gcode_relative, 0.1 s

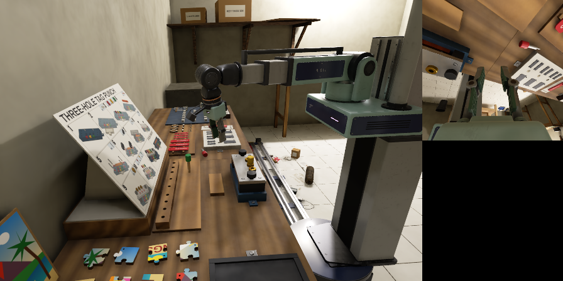R 588 140 120, -15 -16 -98, 53 -85 6, 32. Base. Camera 647 980 443, -3 -93 -37, -100 5 -3

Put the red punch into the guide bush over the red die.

G91 G1 X5.5 Y-8.2 Z-3.8 A-3.5 B1.4 C7.1 S32.0
